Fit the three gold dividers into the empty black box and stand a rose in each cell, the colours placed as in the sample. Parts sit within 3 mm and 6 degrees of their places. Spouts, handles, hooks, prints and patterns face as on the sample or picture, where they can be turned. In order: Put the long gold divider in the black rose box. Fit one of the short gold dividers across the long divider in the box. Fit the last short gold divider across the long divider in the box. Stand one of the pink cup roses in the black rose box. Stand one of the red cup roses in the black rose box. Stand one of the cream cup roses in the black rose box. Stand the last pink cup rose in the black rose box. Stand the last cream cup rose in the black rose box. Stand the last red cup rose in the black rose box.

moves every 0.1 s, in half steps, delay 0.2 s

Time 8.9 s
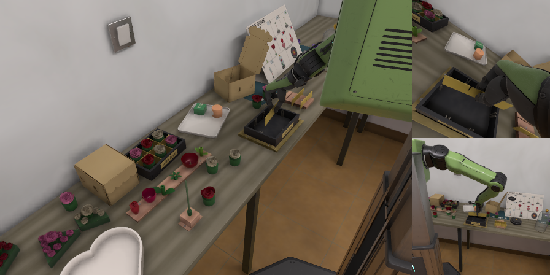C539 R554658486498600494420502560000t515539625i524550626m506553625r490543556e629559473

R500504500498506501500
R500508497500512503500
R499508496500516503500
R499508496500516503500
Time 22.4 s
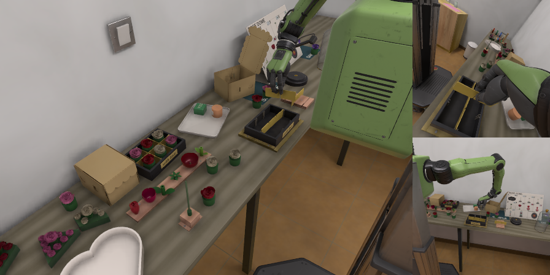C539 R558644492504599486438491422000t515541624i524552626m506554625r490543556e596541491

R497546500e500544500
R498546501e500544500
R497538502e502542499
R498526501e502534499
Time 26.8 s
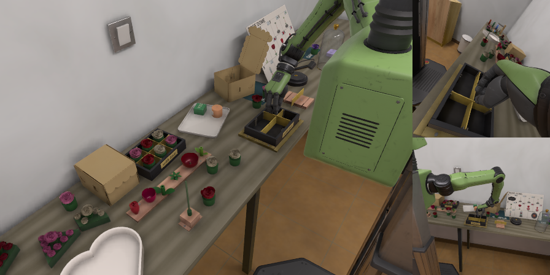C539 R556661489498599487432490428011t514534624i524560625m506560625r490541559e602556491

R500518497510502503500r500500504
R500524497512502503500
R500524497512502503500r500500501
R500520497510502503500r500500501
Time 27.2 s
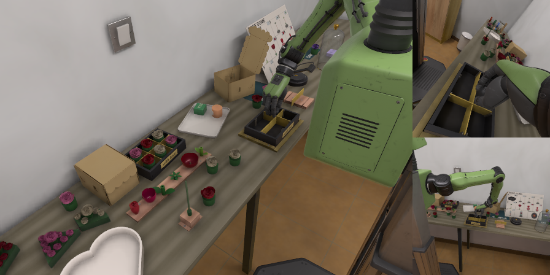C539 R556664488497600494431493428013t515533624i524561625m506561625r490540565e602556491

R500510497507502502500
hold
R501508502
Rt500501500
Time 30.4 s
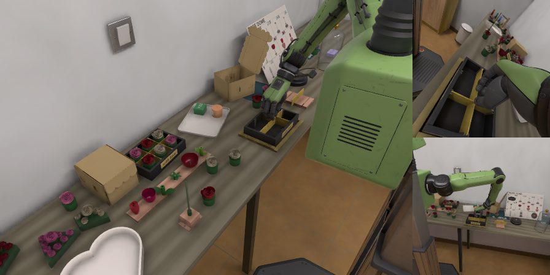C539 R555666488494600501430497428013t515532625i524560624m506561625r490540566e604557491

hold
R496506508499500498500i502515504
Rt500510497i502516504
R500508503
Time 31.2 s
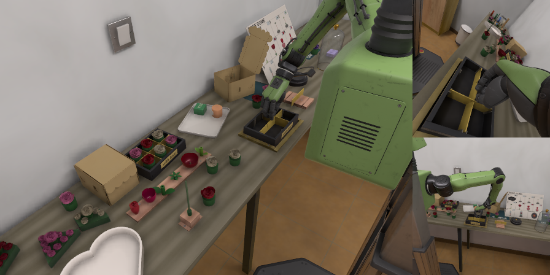C539 R554665488495600500431496428005t515541622i524562626m506561625r490540566e603557491

R500478500t500493502i501511501e503474500
R500460497i500499499e503462500
R500446497i499490498e503454500
R503444498i499489498e504454499
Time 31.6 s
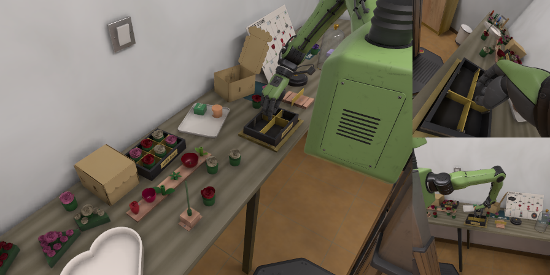C539 R553661489495600500431496428018t515534624i525572628m506561625r490540566e603552491

R503448500e503456500
R503454500e503458500
R503462498e503460500
R502478496e500474500
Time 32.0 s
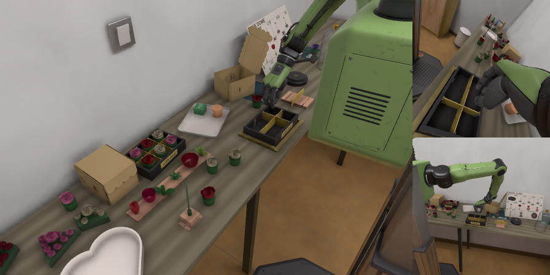C539 R553650489494600500431496428013t515533624i524562626m506561625r490540566e603541491

hold
hold
hold
hold
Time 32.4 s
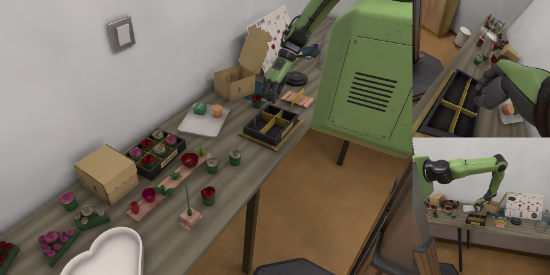C539 R554647488495600501430497428013t515533624i524561626m506561625r490540566e603538491

R502498503500502500500
R508498521499514498500
R514500539496526495500
R522504546495532496500
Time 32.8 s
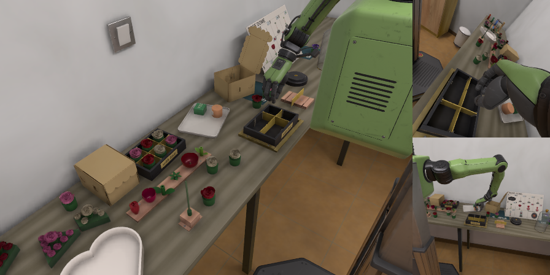C539 R554647490495600500427497431013t515533624i524561626m506561625r490540566e605538490

R525508546495534496500
R525508546496534495500
R526506545496534495500
R529506546496534495500
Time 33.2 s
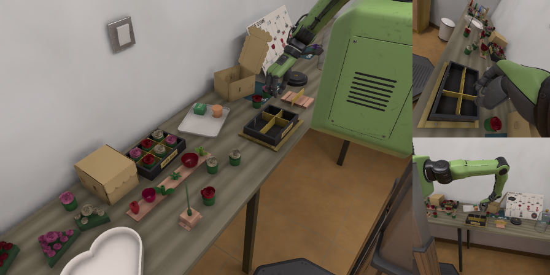C539 R560648501498600497412497452013t515533624i524561626m506561625r490540566e611542489

R529506546496534495500
R529506546496534495500
R531506544496534495500
R531504542496534495500
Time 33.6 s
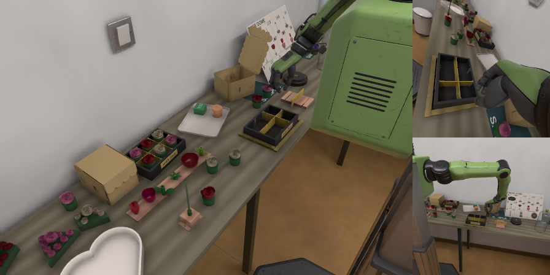C539 R566649511501600494403499477013t515533624i524561626m506561625r490540566e617545488

R531504539496534495500
R531504539496534495500
R534504539495534496500
R535504537493534498500
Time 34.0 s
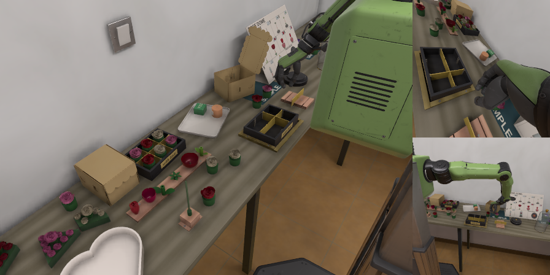C539 R574650520502600490400502503013t515533624i524561626m506561625r490540566e621547486

R533504535495534496500
R534504532495534496500
R533506528495534496500
R531510522495534496500
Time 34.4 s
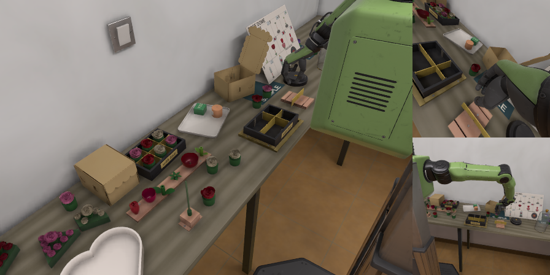C539 R581651527501599485404505528013t515533624i524561626m506561625r490540566e624550485

R529514518496534498500
R522522513502534496500
R516530508509530496500
R508536501518520491500
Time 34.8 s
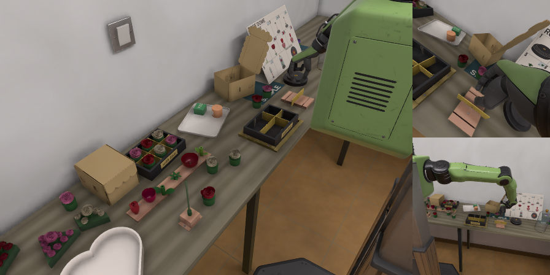C539 R587655531499598483415508552013t515533624i524561626m506561625r490540566e627552484

R502534496525510486500
R499518496517504490500
hold
R497500500
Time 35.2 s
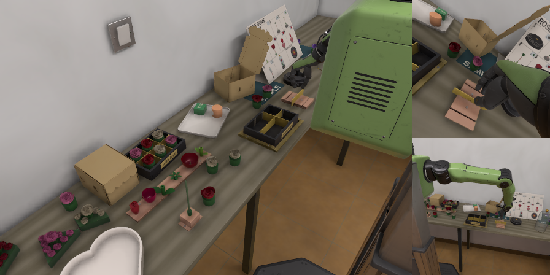C539 R589661532505600496421506562013t515533624i524561626m506561625r490540566e630554482

hold
R500500500
hold
R502500499504500502500
R502504496508500507500
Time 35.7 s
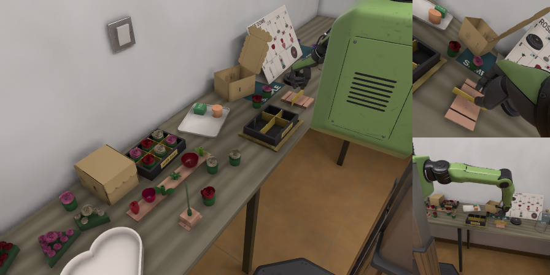C539 R589661532505600496421506561013t515533624i524561626m506561625r490540566e630554482

R502506496506500508500
R503504498504500505500
hold
hold
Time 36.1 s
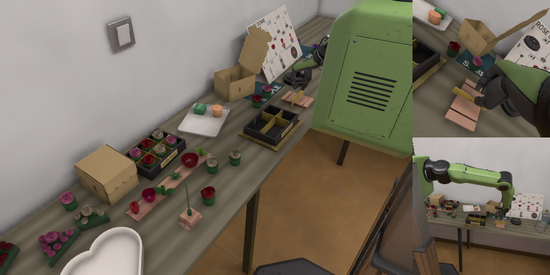C539 R589662531501600500421500562013t515533624i524561626m506561625r490540566e634558479

hold
R499504498
R500516500e500518500
R500532500e500532500
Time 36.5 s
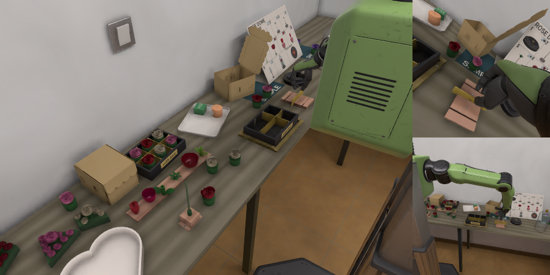C539 R589662531500600501421500562013t515533624i524561626m506561625r490540566e635558479

R498536501e500538500
R498528501e498530501
R498512501e498514501
hold
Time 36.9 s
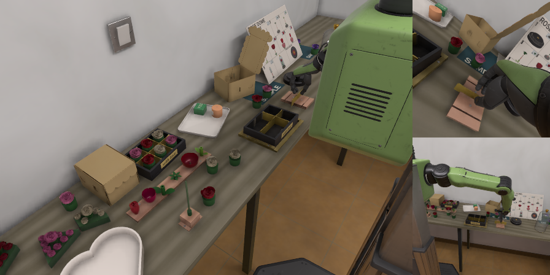C539 R589669531500600501421500562013t515533624i524561626m506561625r490540566e635565479

hold
hold
hold
Rt500503500i500495500m500496500
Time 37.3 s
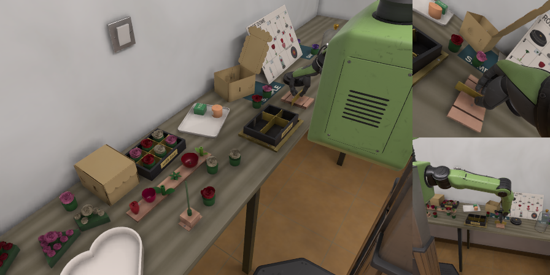C539 R589669532500600501421500562013t515533624i524561626m506561625r490540566e635566479

Rt500504500i500494500m500495500
Ri500494500
Rt500504500i499494500m500495500
Rt500504500i500494500m500495500
Rt500504500m500495500
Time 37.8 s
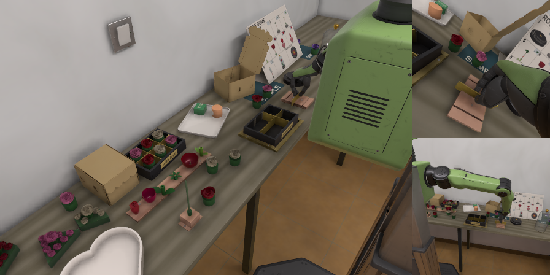C539 R589669532500600501421500562003t515537624i524555626m506555625r490540566e635566479

Rt500501500i500497499m500499500
Rt501506498i499496498m500498498r500500499
Rt501511495i498495497m500497497r500500497
Rt501514495i498494497m500495497
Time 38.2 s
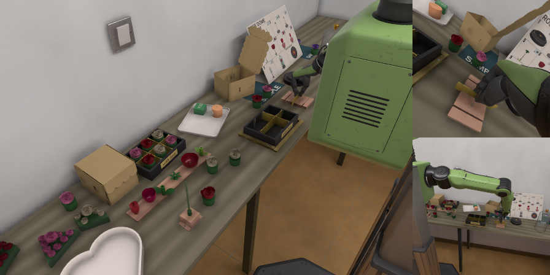C539 R589669532500600501421500562000t515538625i524552626m506553626r490540566e635566479

Rt501512496r500500497
Ri498493498r500500497
R499490498e500492500
R500478500r500500497e500478500
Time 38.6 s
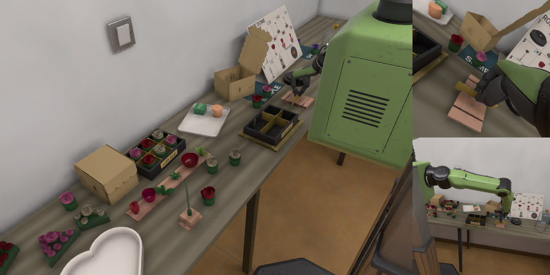C539 R589669532500600501421500562000t515540624i524552626m506553625r490540562e635566479

R502472499e500472500
R500478497i498493497r500501497e502478499
hold
hold
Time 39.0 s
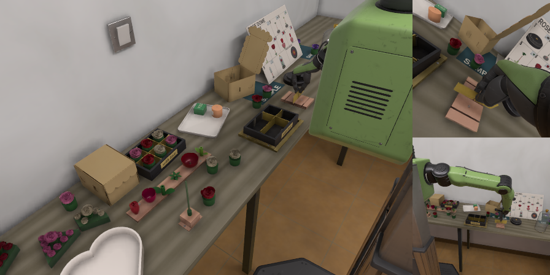C539 R589664531500600501421500562000t515540624i524551626m507553625r490541559e635561479

Rt502512496r500501498
hold
hold
R482490493500488500500
R465484486500474500500
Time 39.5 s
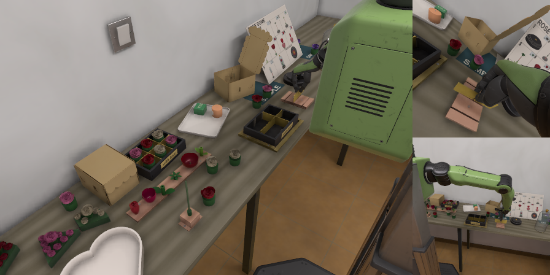C539 R589664531500600501421500562000t515540624i524551626m507553625r490542556e635561479

R457480482500468500500
R453478477500466500500
R453476477500466500500
R453474477501466502500
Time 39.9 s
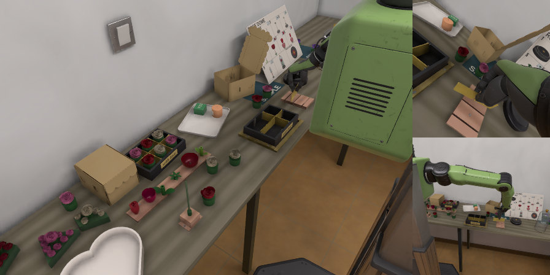C539 R582661529500600501411500546000t515540624i524551626m507553625r490542556e630557482

R454474475500464503500
R456474471498464501500
R463482463496466501500
R470488453494466502500
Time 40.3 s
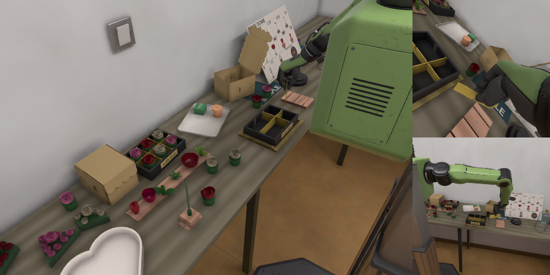C539 R571656523499600501402499520000t515540624i524551626m507553625r490542556e625552485

R472490449494466502500
R472488449493466500500
R472484449491466502500
R473482450492466503500
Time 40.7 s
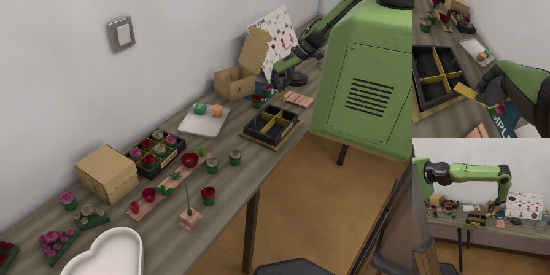C539 R564653513499600497400499494000t515540624i524551626m507553625r490542556e619548487

R473480450494466502500
R474480452494466502500
R474478452494466502500
R475476454494464502500
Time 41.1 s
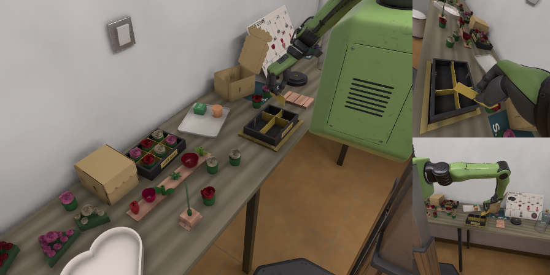C539 R558649502499600491405496468000t515540624i524551626m507553625r490542556e613544489

R477476452494464502500
R480476453494466502500
R480476453494466502500
R481476454495466504500
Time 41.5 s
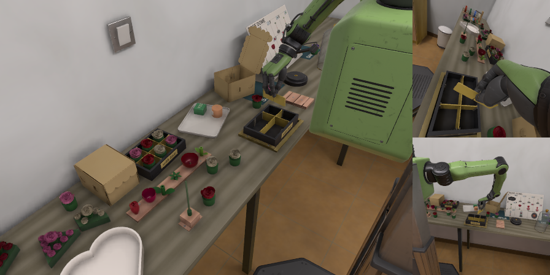C539 R553644491500599487417493444000t515540624i524551626m507553625r490542556e604539490

R483476458495468504500
R487478462496472501500
R492486476497482500500
hold
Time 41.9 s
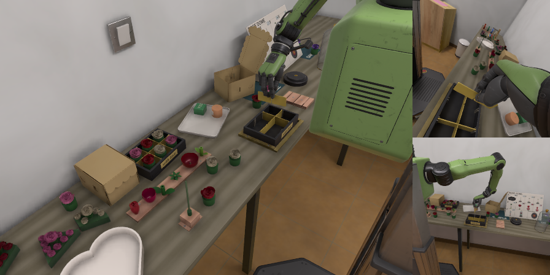C539 R549639482502599485434490426000t515540624i524551626m507553625r490542556e595534490

hold
hold
hold
hold
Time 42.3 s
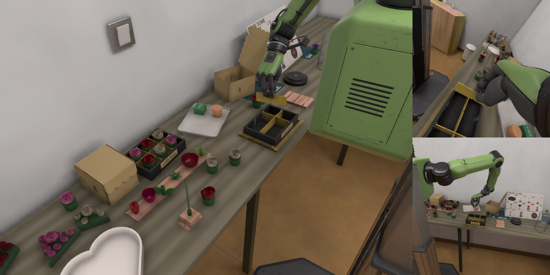C539 R548638480503599484438489422000t515540624i524551626m507553625r490542556e594533490

R500508500t503512495i498494498m499494497r500501500e502510499
R500524500e502526499
R500540500e500538500
R498550501e500546500
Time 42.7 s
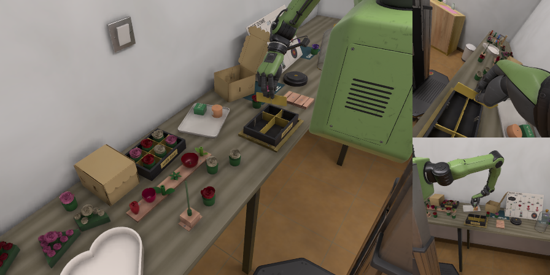C539 R549639480503599484438489423000t516540624i524552626m506553625r490543556e594536490

R497552500e500546500
R497550500e500544500
R497544500e500544500
R497534500e502540499
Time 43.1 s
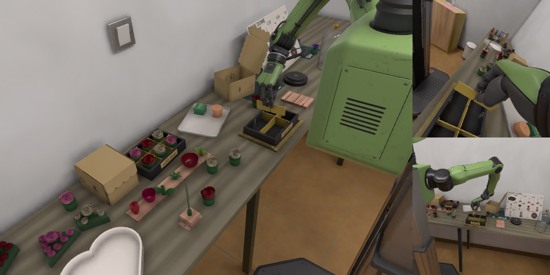C539 R549650480503599485437490423000t516540623i524552626m506552625r490543556e594546490

R497518502e502524499
R498504501
hold
hold
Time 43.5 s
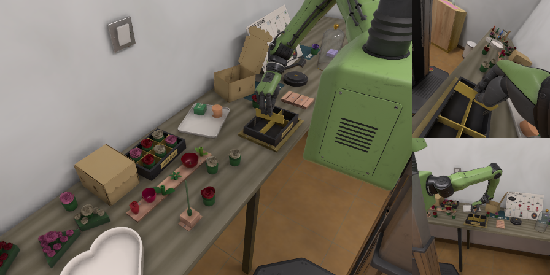C539 R548656480503599484438489423000t516540623i524552626m506552625r490543556e594551490

Rt501511496i498492497m500495498
hold
R499502498
R498504497502498499500
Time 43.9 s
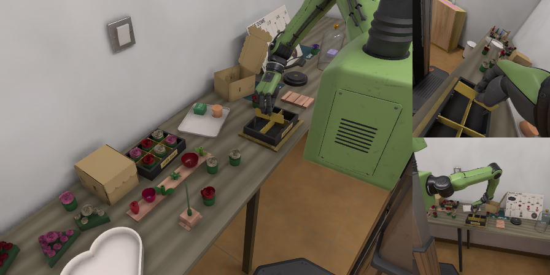C539 R548656480503599484438489423000t516540623i524552626m506552625r490543556e594551490

R498506497503498498500
R498508497503498498500
R498510497505498496500
R498510497506498495500
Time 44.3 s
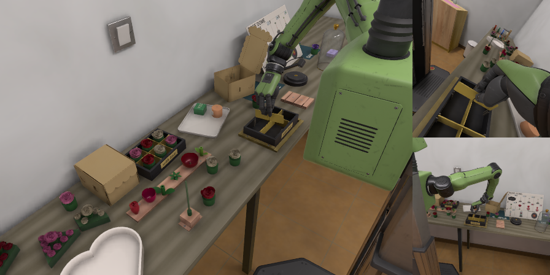C539 R548657479504599486438492422000t516540623i524552626m506553625r490543556e592551490

R498512497506500495500
R498514497506500495500
R496510498506498498500
R496504498504498499500
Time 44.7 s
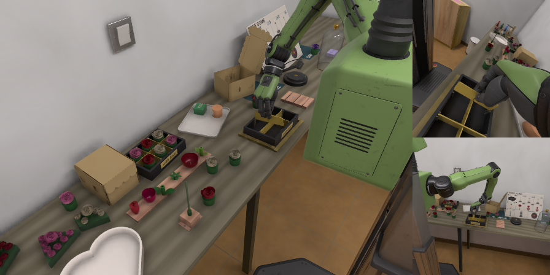C539 R548659479508599490439497421000t516540623i524552626m506553625r490543556e588551490

R498502501
hold
R501502502501502504500
R504504502502502509500
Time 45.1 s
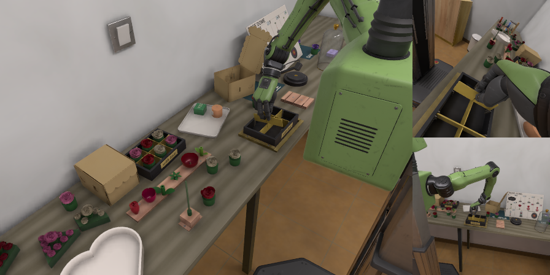C539 R547660479509599493439500420000t516540623i524552626m506553625r490543556e587550490

R507506502501500512500
R508506501501500514500
R508508501500502513500
R507508502500500510500
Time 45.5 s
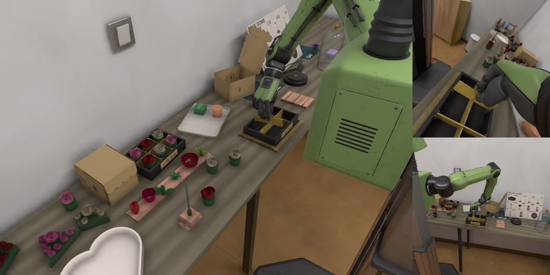C539 R548660479502600493439496421000t515540623i523552626m506553625r490543556e593552491

R505508504
R504508502
hold
hold
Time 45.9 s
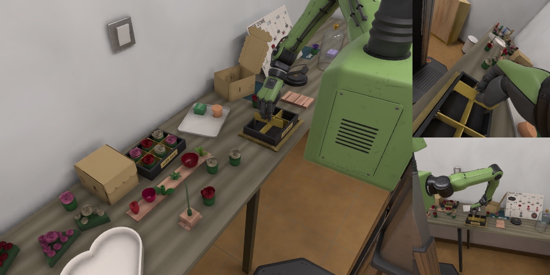C539 R548660478496600493440492421000t515540623i523552626m506552625r490543556e596553491

R505506504498504501500
hold
R505510504502504499500
R504516502505504496500
